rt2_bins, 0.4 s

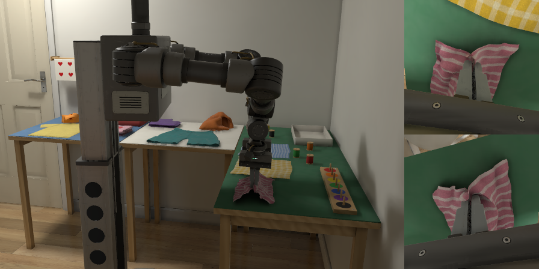R 456 -85 822, -1 0 -100, -99 15 1, 2. L 479 90 822, 0 0 -100, 99 -15 0, 2. Base. Camera 315 -1356 1332, -3 97 -25, 100 4 1

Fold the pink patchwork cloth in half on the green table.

0 128 128 130 128 128 128 245 128 128 130 128 128 128 255 128 128 128
